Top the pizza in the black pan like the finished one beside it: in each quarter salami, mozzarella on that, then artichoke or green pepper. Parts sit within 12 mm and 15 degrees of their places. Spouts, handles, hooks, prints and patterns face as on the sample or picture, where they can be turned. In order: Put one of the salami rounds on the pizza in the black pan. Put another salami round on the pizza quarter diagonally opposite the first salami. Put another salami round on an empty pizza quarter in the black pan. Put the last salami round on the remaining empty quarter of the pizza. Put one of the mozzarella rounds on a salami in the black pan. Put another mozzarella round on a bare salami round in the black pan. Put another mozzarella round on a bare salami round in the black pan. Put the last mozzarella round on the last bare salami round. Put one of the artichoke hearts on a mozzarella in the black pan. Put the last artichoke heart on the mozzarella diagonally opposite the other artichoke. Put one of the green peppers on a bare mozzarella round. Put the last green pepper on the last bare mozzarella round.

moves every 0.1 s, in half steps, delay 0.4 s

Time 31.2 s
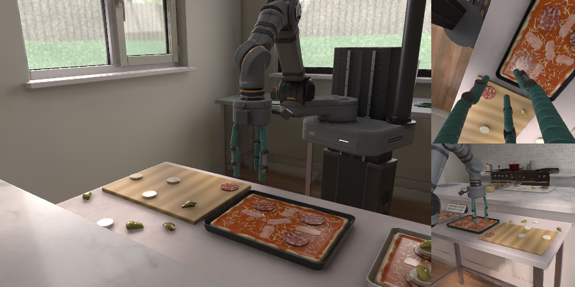C516 R520585473500600500556500417067e547481515

R490514510
R498510502
hold
R500500498500502500500
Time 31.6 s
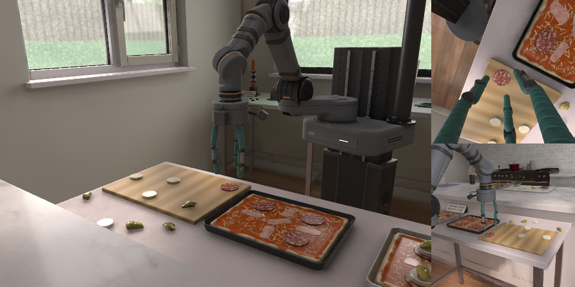C516 R510588484500600500556500417067e542481521

hold
R500502500
R502516500
R502532498
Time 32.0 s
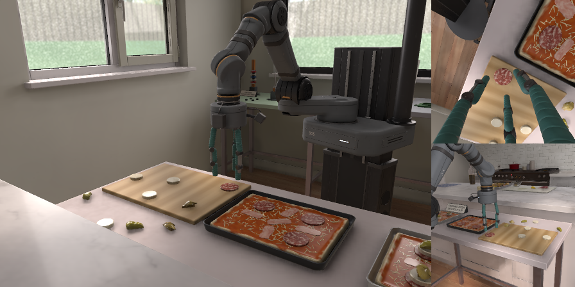C516 R509590484500600500556500417067e541483521

R500540498
R500540498
R500530500
R500518500
